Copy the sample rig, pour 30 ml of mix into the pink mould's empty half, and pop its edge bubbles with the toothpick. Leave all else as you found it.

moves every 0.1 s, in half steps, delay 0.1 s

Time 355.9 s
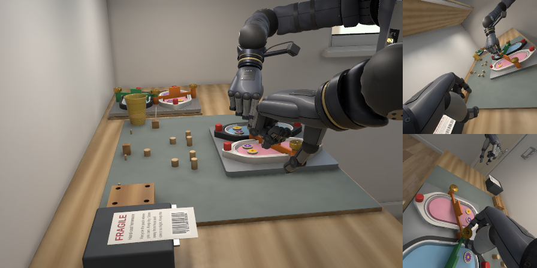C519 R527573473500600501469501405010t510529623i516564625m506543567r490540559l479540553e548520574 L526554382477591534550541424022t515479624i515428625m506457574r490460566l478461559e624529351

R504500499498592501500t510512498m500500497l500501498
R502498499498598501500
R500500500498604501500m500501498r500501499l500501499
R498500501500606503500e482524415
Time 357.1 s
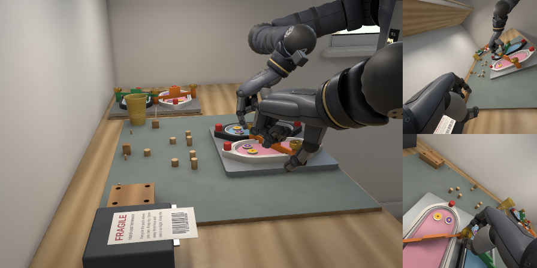C519 R528573473500600500400500503012t515528624i515564625m506545563r489543556l478542551e545530553 L526554382477591534550541424022t515479624i515428625m506457574r490460566l478461559e625529351

R502500496500490500500t500499500i500501500
R500500497500474500500t500498500i500502500
R499500498500456500500t500497500i500503500e503482540
R500500500500428500500
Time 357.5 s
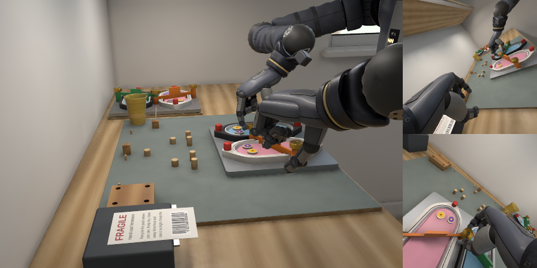C519 R528573472499600500401499489015t515526624i515567625m506545563r489543556l478542551e545529555 L526554382477591534550541424022t515479624i515428625m506457574r490460566l478461559e625529351

R501500502502404499500
R500498503500396500500i500501500m500499504r500499502l500499502e517472578 L500500503
R500498503500398500500i500501500m500498507r500498506l501497503e513458560
R501500502499408498500i500501500m500498508r500499504l501498505
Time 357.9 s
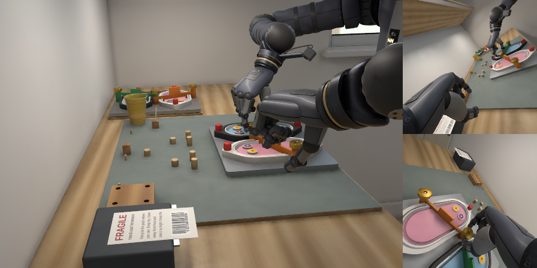C519 R528573473500600501429501429018t515524624i515569625m506544565r490542557l478541552e547524569 L526554382477591534550541424022t515479624i515428625m506457574r490460566l478461559e625529351

R499498498499418498500m500500506r501497504
R497500500497422500500r501498504
R497498500497422500500m500500502l500500502
R500498500500420500500m500500502r500500502
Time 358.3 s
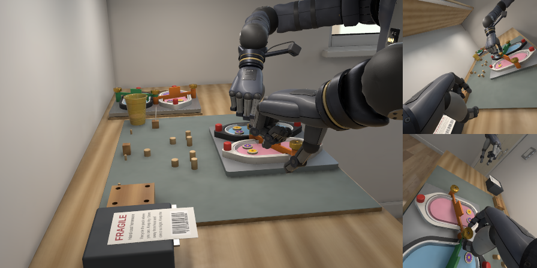C519 R528573473500600501483500401018t515524624i515570625m507543572r491539563l479539556e548518574 L526554382477591534550541424022t515479624i515428625m506457574r490460566l478461559e625529351

R502498499500418500500t500503501i500496500r499501502l500500503e490530461
R502500499500408500500i500495500 L500500497
R502502499500400500500t500504500i500495500
R502500499500412500500t500506500i500499500r500500501
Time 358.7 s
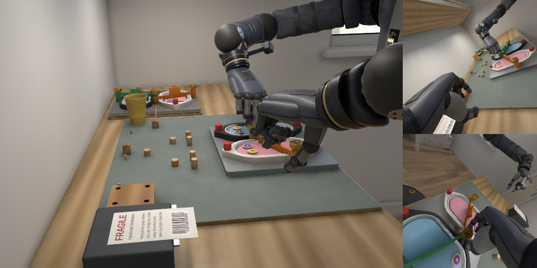C519 R528573472499600501546501411015t515526625i515568626m507543574r490540565l478539559e546523566 L526554382477591534550541424022t515479624i515428625m506457574r490460566l478461559e625529351

R503500500500436500500t500505499i501495499
R501498502500482500500t500509498i501491498m500500498r500501498l501500498
R500498500500530500500t501513496i502487496m500500497r500500497
R498500501501572502500t501514496i502489497m500500497r500500497l501500497
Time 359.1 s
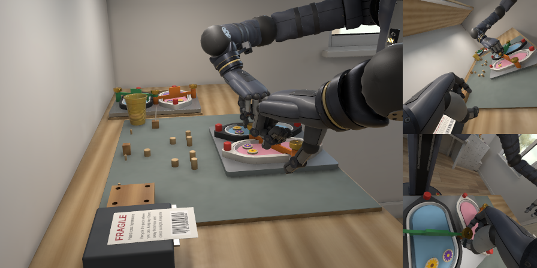C519 R528573472500600500571500430012t515527625i515565625m507543573r490541565l479539558e544525556 L526554382477591534550541424022t515479624i515428625m506457574r490460566l478461559e624529351

R498500501500594503500t502515496i502488497m500500497r500500497e517488575
R498498501498596501500i501488497m500500497r500500497l501500498
R497498500497588500500t509514497m500500497r500500497l501500498 L500500500
R502500499499582498500
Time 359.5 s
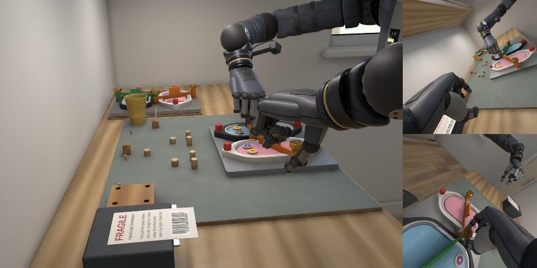C519 R527573472499600501514501401010t509529624i516565625m507543569r490540561l479539556e547523569 L526554382477591534550541424022t515479624i515428625m506457574r490460566l478461559e625529351

R506500500500580500500t511513497m500500497r500501497l500500498e507494520
R507500502500580500500 L503498503
R506500500501582502500t511514496m500500497r500501497l500501498 L503498500
R506500498500590500500
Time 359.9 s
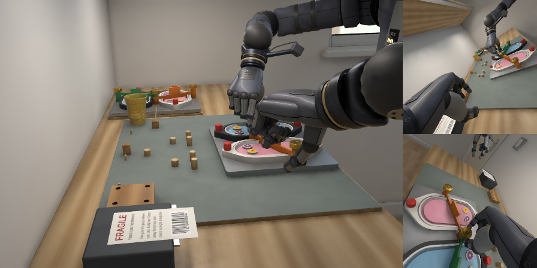C519 R527573473500600501456501410009t511530624i516565625m507543565r490541558l479539553e549521574 L526554382477591534550541424022t515479624i515428625m506457574r490460566l478461559e624529351

R507500496498596501500
R509498495498602501500t512511497m500501499r500501499l500501499
R511498491500606500500
R511498488501590502500t507510498i501490497r499501499e482520409
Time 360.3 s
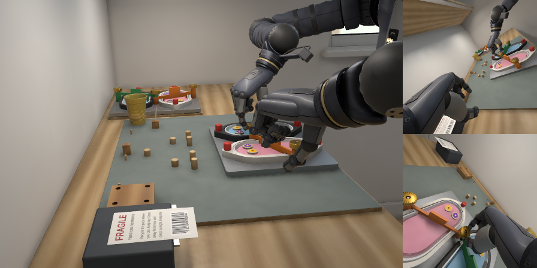C519 R526573474500600500408500462004t509534622i516561625m507544563r490542557l479541552e547526567 L526554383477591534550541424022t515479624i515428625m506457574r490460566l478461559e624529351

R511496485501568502500e488512425
R511496485501538502500
R509496487500514500500t512508499i502489497m500501499r500501499l500501499
hold
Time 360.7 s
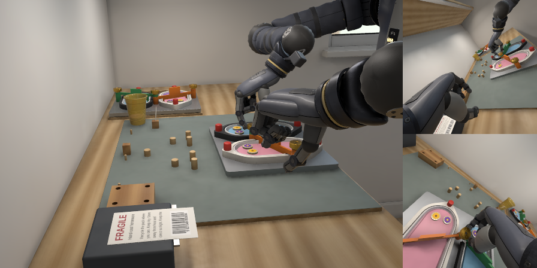C519 R527573474499600500400499503001t503537621i516561625m507544563r490542556l478541551e545530554 L526554382477591534550541424022t515479624i515428625m506457574r490460566l478461559e625529351

hold
R502500496500500500500
hold
Rt511508499i501489497
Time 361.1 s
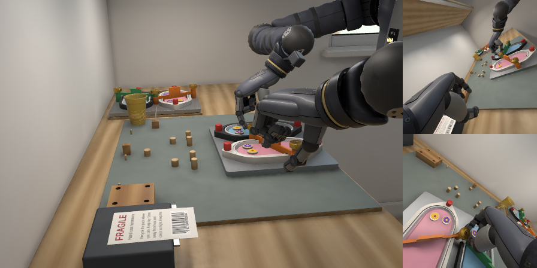C519 R527573475499600500400499504000t505537622i516559625m507545562r490543555l478542551e545530554 L526554382477591534550541424022t515479624i515428625m506457574r490460566l478461559e625529351

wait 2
Rm500500501
Rt510502500i501496498m500499503r500499502l500499501
Rt510491502i500507500m500499504r500498506l501498505
Rt509485502i499513500m499499506r500497507l501498506
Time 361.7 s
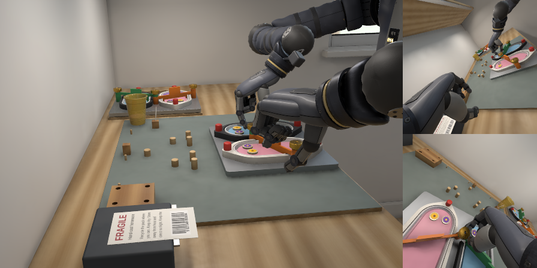C519 R527573475499600500400499505000t505537622i516559625m507544564r490542557l478542551e545530554 L526554382477591534550541424022t515479624i515428625m506457574r490460566l478461559e625529351

Rt510485502i499513501r500499507
Rt508490501m500500503r500500505
R498500501t504496500i500503500m500500502l500500502 L498500501
Rt500499500m500500502
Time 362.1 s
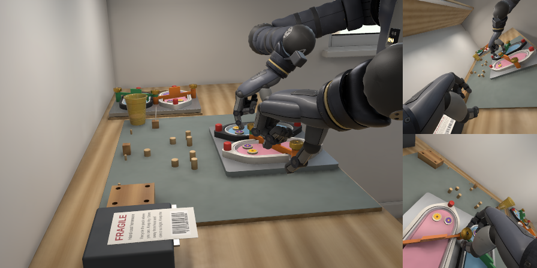C519 R527573473500600500400500504024t516520624i515573625m506544569r490540565l479540557e545530553 L527554382477591534550541424022t515479624i515428625m506457574r490460566l478461559e625529351

Rt498502500i500499500m500500505l500500502
hold
Rm500500502 L500500500
Rm500500501l501499501
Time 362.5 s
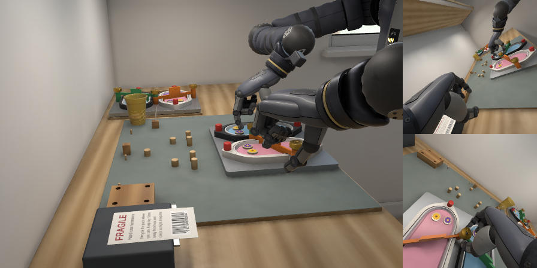C519 R527573474500600500400500504022t515521624i515572625m506544574r490540566l478540559e545530553 L526554382477591534550541424022t515479624i515428625m506457574r490460566l478461559e625529351

hold
Ri500501500 L502500499
Rt500496501i500506501m500500505 L502500499
R502498499t500485502i502516502m499507525
Rt500475500i505524500m498531544
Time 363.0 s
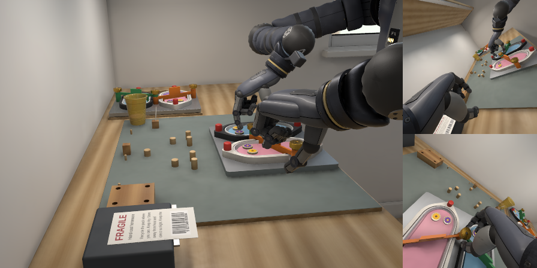C519 R527573474500600500400500504026t515519625i515577626m506543578r490540566l479539560e545530554 L526554382477591534550541424022t515479624i515428625m506457574r490460566l478461559e625529351

Rt500473498i507524498m501553543
Rt500481497m503550525
Ri503508498m500534505
Rm500516499
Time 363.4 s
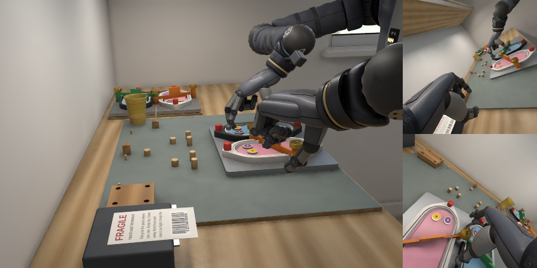C519 R527573474500600500400500504095t515489624i522604625m507596627r490540566l479539560e545530553 L526554382477591534550541424022t515479624i515428625m506457574r490460566l478461559e625529351

hold
R500494500
R502466496500498500500
R502436493t500508501i500492501m500495500
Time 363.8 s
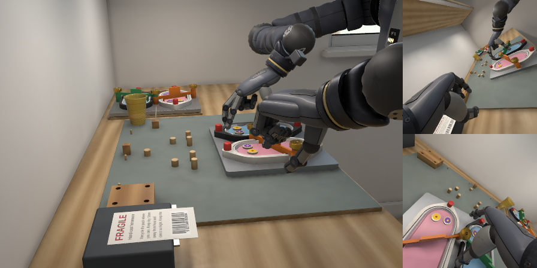C519 R527570473500600500400500503096t515488623i523606624m506606625r490540566l479539560e544529553 L526554382477591534550541424022t515479624i515428625m506457574r490460566l478461559e625529351

R496428501498500501500
R480438517494504502500m500495500e493450522
R457462539484508503500m500495500e501452560
R438484556477510504500t500505501i500497500m500497500l500500499
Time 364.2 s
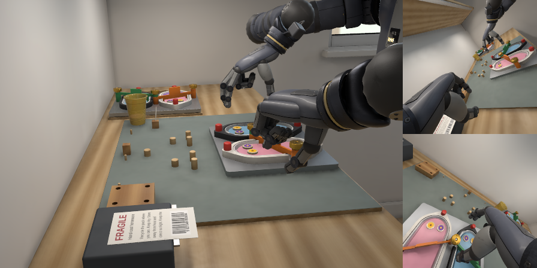C519 R524558475498600496400498505088t515496624i523598625m506601625r490540566l479539560e543523554 L526554382477591534550541424022t515479624i515428625m506457574r490460566l478461559e625529351

R424498568473512505500t500500501i501500500m500497500l499500500
R417500575470512508500t500499500l500500501
R415500576469514511500i500501500m500499500l500500501
R415500576469514511500l501500500
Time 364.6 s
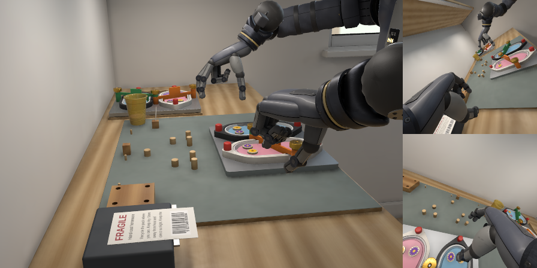C519 R508557489492597476401496514086t515497625i524597625m506597625r490540566l478539560e549522574 L526554382477591534550541424022t515479624i515428625m506457574r490460566l478461559e625529351

R415502576470514508500
R415502576470514508500
R414502575470514508500
R414502575468514509500
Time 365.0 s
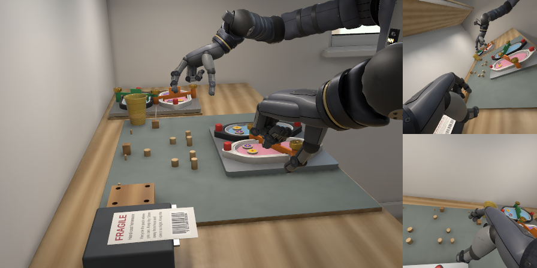C519 R489557505483589457404494526086t515496624i524597625m506597625r490540566l479539560e558526589 L526554382477591534550541424022t515479624i515428625m506457574r490460566l478461559e625529351

R417502575468514509500
R417504575470516508500
R415504573470516508500e511506509
R417504572471514509500
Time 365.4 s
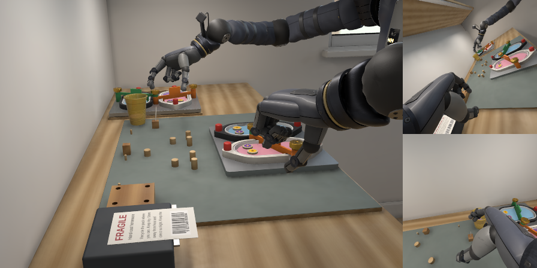C519 R470557520473575440407496537086t515496624i524597625m506597625r490540566l479539560e564530595 L526554382477591534550541424022t515479624i515428625m506457574r490460566l478461559e625529351

R421502568471514509500
R430506560474512507500
R447514543481510506500
R467520526488506505500
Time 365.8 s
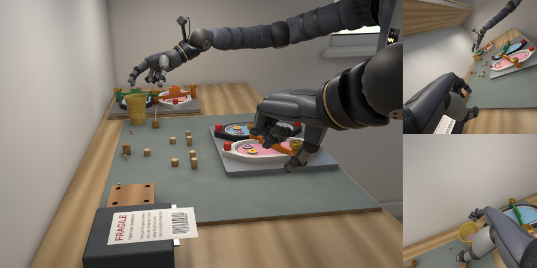C519 R454558534463561429411500546086t515496624i524597625m506597625r490540566l479539560e565531595 L526554382477591534550541424022t515479624i515428625m506457574r490460566l478461559e625529351

R485514510
hold
hold
hold
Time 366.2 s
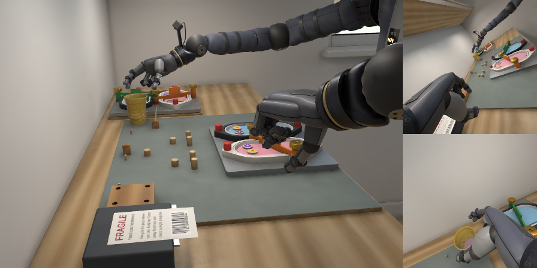C519 R450560536461557428412500547086t515496624i524597625m506597625r490540566l479539560e564533593 L526554382477591534550541424022t515479624i515428625m506457574r490460566l478461559e625529351

hold
R496518495500502500500
R492536491t500503500i500497500m500497500
R490542488499502498500t500505501l500500499
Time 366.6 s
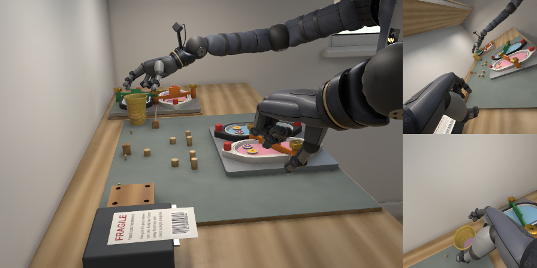C519 R450562536461558428412500548086t515496624i524597625m506597625r490540566l479539560e564534592 L526554382477591534550541424022t515479624i515428625m506457574r490460566l478461559e625529351

R490534485t500503500l500500499
R491528484t500504500i500498500m500498500
R493522485t500499499i501500500m500499500l500500501
R495512491t500499500i500501500
